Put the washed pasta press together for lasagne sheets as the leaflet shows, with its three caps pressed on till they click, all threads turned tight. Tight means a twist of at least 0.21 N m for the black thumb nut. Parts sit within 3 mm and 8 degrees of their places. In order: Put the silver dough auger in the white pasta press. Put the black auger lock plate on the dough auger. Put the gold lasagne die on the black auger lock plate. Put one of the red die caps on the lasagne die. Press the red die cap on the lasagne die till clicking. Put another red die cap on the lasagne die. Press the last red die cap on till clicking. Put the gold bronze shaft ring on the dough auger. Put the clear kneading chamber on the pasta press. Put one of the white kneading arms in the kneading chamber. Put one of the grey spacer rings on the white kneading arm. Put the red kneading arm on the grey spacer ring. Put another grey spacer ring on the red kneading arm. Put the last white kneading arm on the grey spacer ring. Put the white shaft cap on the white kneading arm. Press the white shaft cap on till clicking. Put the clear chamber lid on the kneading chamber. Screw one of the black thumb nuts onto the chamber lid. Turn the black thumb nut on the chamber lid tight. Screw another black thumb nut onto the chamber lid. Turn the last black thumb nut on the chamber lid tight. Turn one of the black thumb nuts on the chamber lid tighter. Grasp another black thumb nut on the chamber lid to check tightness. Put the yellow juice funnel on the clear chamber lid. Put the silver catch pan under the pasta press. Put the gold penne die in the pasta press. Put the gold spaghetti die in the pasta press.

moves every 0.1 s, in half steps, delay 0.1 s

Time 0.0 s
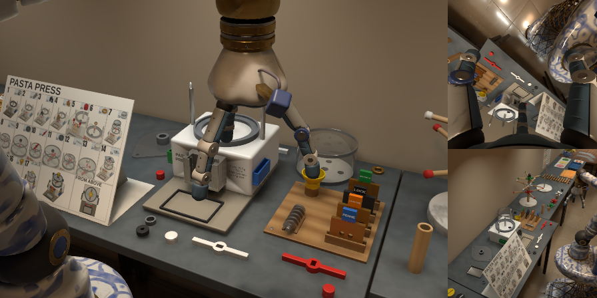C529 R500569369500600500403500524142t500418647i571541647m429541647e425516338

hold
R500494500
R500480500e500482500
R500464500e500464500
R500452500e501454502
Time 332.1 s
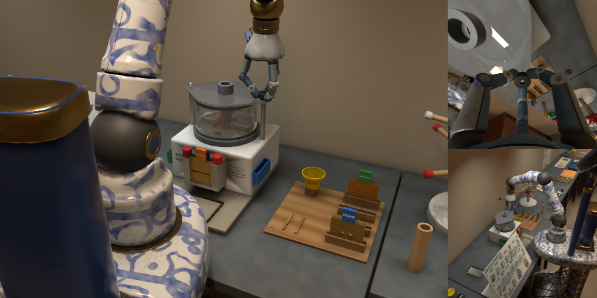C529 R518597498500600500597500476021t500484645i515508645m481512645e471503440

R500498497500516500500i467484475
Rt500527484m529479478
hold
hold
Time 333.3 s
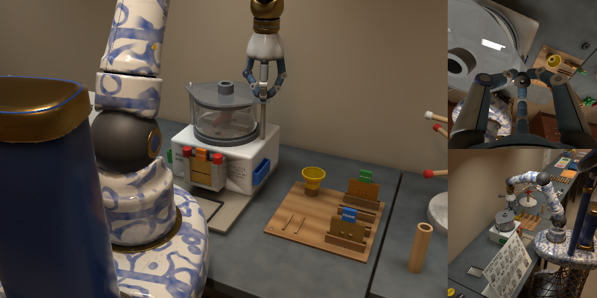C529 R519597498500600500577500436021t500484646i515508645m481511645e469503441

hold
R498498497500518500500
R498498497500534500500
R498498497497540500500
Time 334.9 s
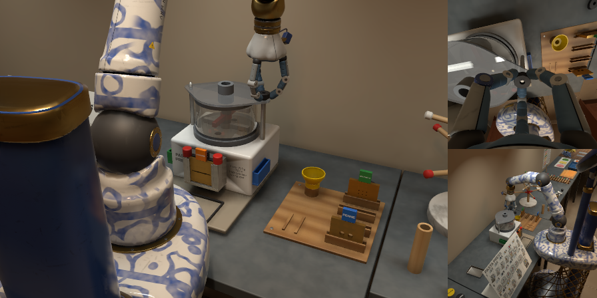C529 R519597498500600501530500405021t500484646i514508645m481510645e467503443

R496498498498534501500
R496498498500528500500
R496498498500516500500
hold
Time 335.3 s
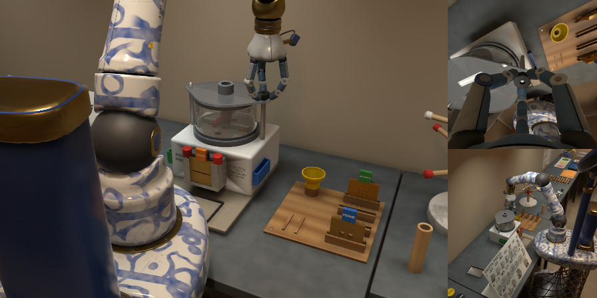C529 R519597498500600500511500401021t500484646i514508645m480510645e467504443

hold
R494498499500516500500
R494498499500534500500
R494498499498540501500
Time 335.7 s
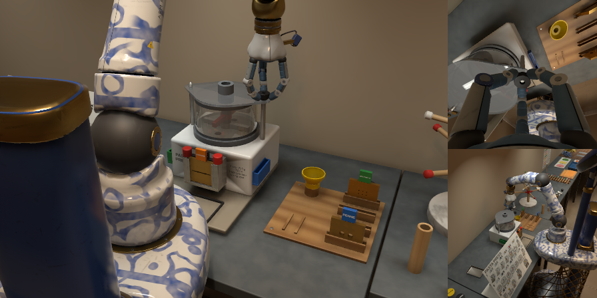C529 R519597498500600501499501400021t500484646i514508645m480510645e466504444

R494498499498538501500
R494498499498532501500
R494498499500528500500
R494498499500516500500
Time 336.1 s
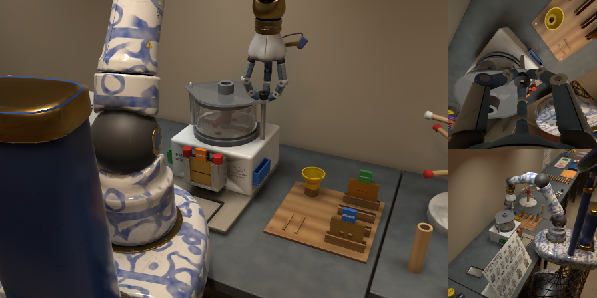C529 R520597498500600500477500403021t500484646i514508645m480510645e466504444

R493498500500506500500i468484475m530480477
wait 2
Rt500521489i474487483m524484485
Rt500507497i490495495m509494496
Rt500499500i500501500m499500500
Ri501501500
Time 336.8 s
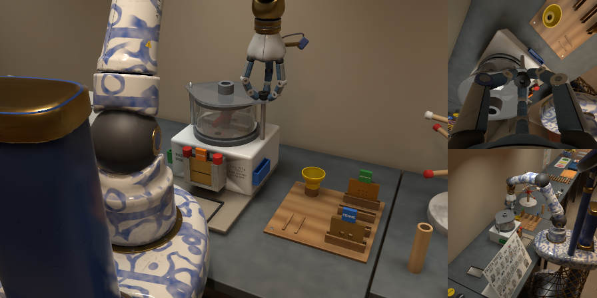C529 R519597498500600500472500404024t500482646i516509646m480511645e465504444

Rt500499500m498501500
Rt500499499i500501499m498501500
R497500500t500497499i501502499m497502500
R497500500500492500500t500497499i501502499m499501500
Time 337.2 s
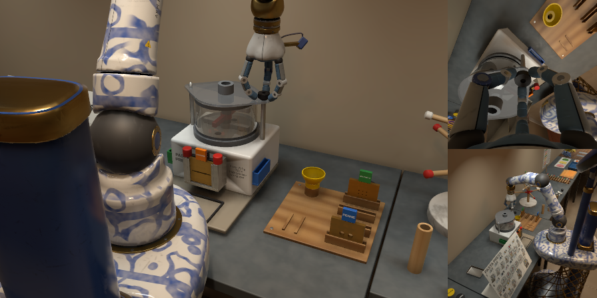C529 R519597498500600500472500404028t500480646i519510646m478512645e465504444

R500500500500452500500m501500500
R500500500500410500500m502498500
R500500500500388500500t500499500i501501500m502498500
R498498501500384500500t500497501i502501501m500500501
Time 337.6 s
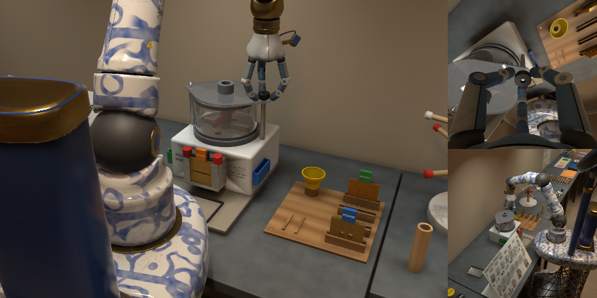C529 R519597498500600500515500401031t500477645i520512645m479512645e466503443

R500498500501384502500i502501501m499501501
R500498500501384502500i502501501m499502501
R500500500501382502500t500499500
R500500500502384499500
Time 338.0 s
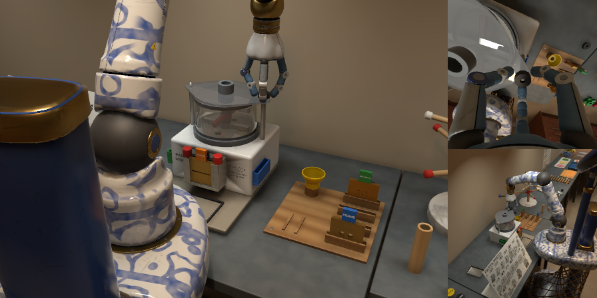C529 R518597498500600500590500456035t500474646i522513647m478513646e470503441

R500500500502382499500t500499500m499500500
R499500498500388500500t500502500i498499500m501499500
R497500500500430500500t500504500i496497500m503498500
R500498500500472500500i496497500
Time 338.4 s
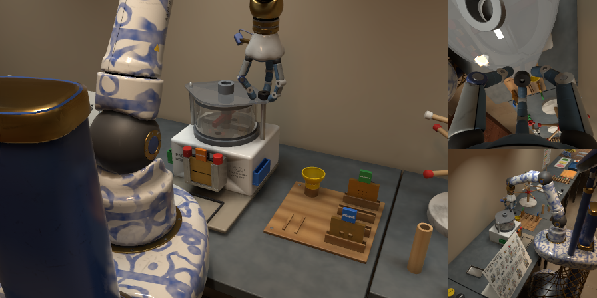C529 R518597498501600500597499526032t500476646i520512647m479512646e472502439

R500498500t500504500i496497500m503498500
Rt500504500i496498500m499500500
Rt500504500i498499500m499501500
R500500500500504500500t500504498i493497497m507496497
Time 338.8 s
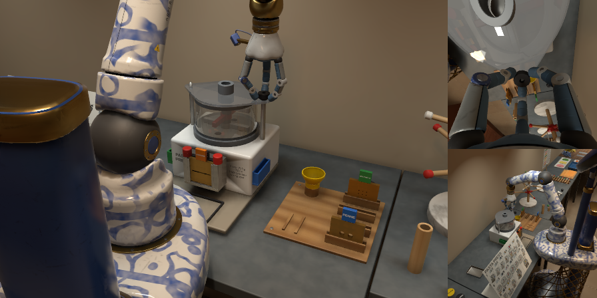C529 R518597498501600500596499528027t500480646i518510647m479512647e472502439

R500500500500512500500t500512494i482490490m518490491
R500500500500520500500t500517491i477486485m523486487
R500500500500524500500t500519490i475485483m524485485
R500500500500526500500t500519490i475485483m524485485
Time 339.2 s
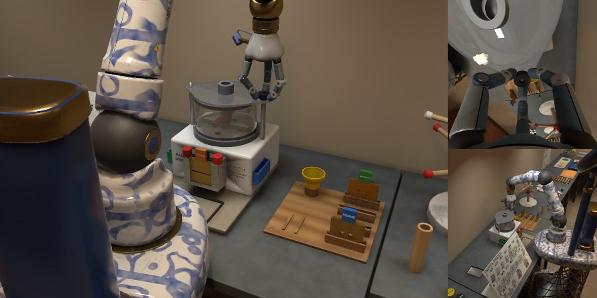C529 R519597498501600500599499516023t500481646i516509646m482511646e471503439

R500498500500526500500t500521489i473484481m525484483
R498498501500526500500t500521488m526483483
R498498501500524500500t500522488i472484480m526482482
R500498500500520500500t500523487i470483478m528481480
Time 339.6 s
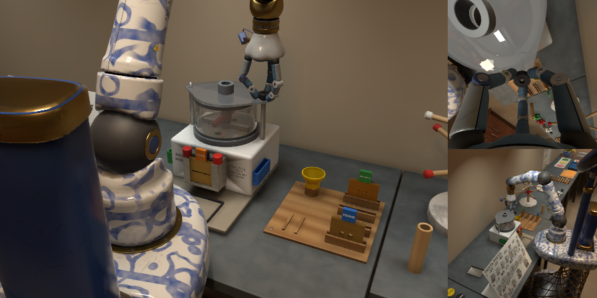C529 R519597498501600500600499498022t500482645i516509646m483511645e471503440

Rt500526485i468481474m530480477
Rt500526484m531479476
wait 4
R497496500
hold
hold
R498496501500516500500
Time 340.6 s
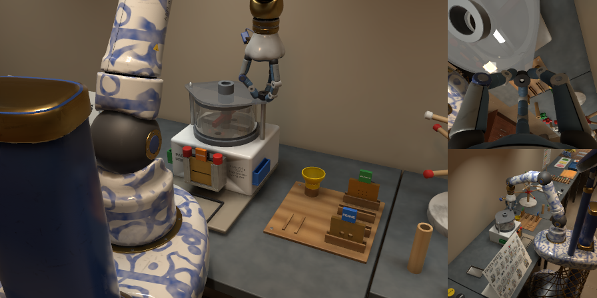C529 R519597498501600500600499494022t500482645i515509646m483511645e471503440

R500496500500528500500i468480474m530478477
R500496500500532500500
R498496501500532500500
R497496500500528500500
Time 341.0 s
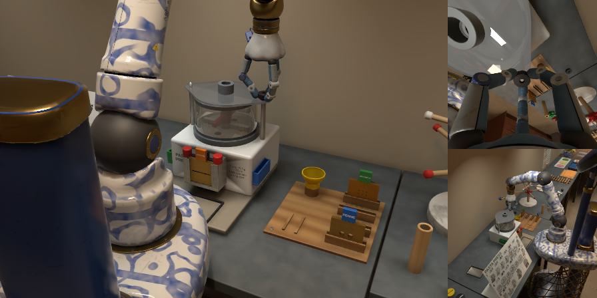C529 R519597498501600500597499475022t500482645i515509646m483511645e470503440

R497496500500522500500
R498496501500514500500
hold
hold
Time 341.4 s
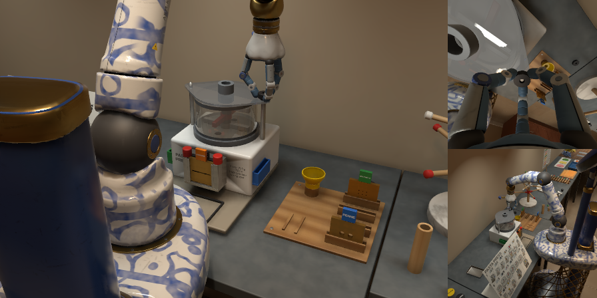C529 R519597498501600500593499462022t500482645i515509646m483511645e470503441

R497496500501516502500
R497496500500532500500
R498496501500538500500
R498496501500534500500i468479473m530477476
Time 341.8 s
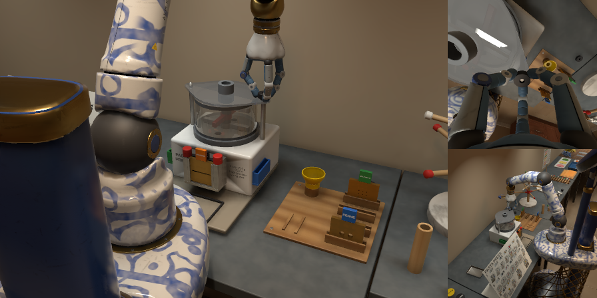C529 R519597498500600500586500449022t500482645i515509646m483511645e469503441

R497496500500522500500
hold
hold
R498496501500518500500
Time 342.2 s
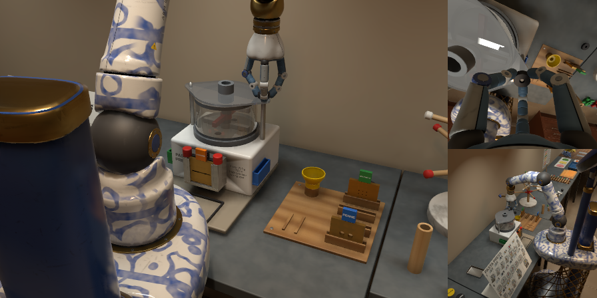C529 R519597498500600500579500439022t500482645i516509646m483511645e469503441

R498496501500534500500
R498496501500538500500
R498496501500534500500
R498496501500522500500
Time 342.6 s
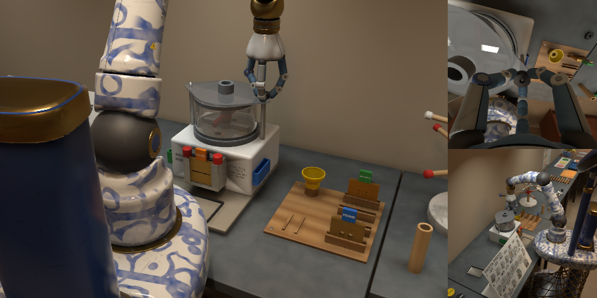C529 R519597498500600500566500425022t500482645i516509646m483511645e468503442

Rt501526484i468479474m529477477
hold
hold
R498496501500516500500
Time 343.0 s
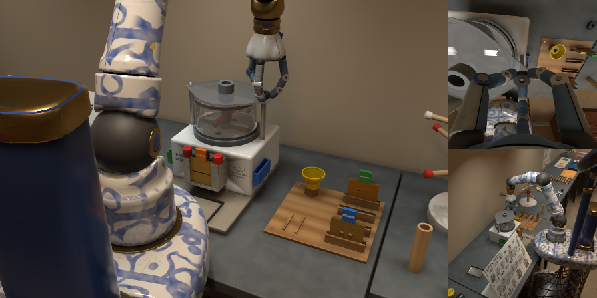C529 R519597498500600500559499419022t500482645i516509646m483511645e468503442

R498496501500534500500
R498496501500540500500
R498496501500534500500
R498496501500522500500
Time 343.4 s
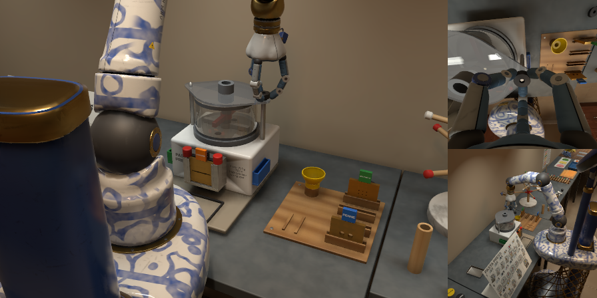C529 R519597498500600499540499408022t500482645i516508646m483511645e467503443

hold
Rt501527484m528476477
hold
R498496501502502499500t501526484i468480474
